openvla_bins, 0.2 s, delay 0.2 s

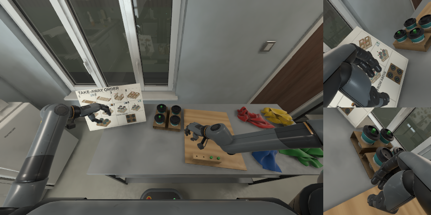R 172 173 651, -3 66 75, -48 -67 56, 20, tips 17 29 123, 25 65 125, 6 65 124, -13 40 67. L -341 58 641, 21 54 81, -60 73 -33, 44, tips 17 -17 124, 26 -77 124, 6 -77 124, -15 -77 121. Base. Head 0 49. Camera 723, 0 -66 -75

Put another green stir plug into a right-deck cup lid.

156 147 113 127 135 134 53 128 128 128 128 128 128 128 128 128 128 128 128 128 128 128 128 128 128 116 128 128 128 128 128 128 128 128 128 128 128 128 128 128 128 128 128
